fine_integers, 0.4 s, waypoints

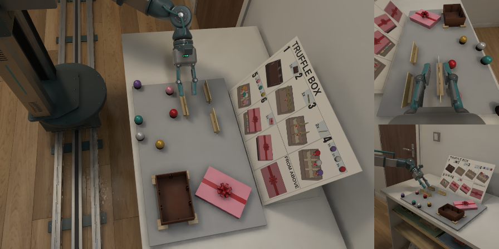R 552 -510 88, 0 -82 -57, -100 0 0, 28. Camera 388 -1014 837, 17 45 -88, 98 -18 9
55236,-50973,8780,16352,-16396,8623,2845

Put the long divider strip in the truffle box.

54591,-51017,4535,16356,-16410,8612,1542
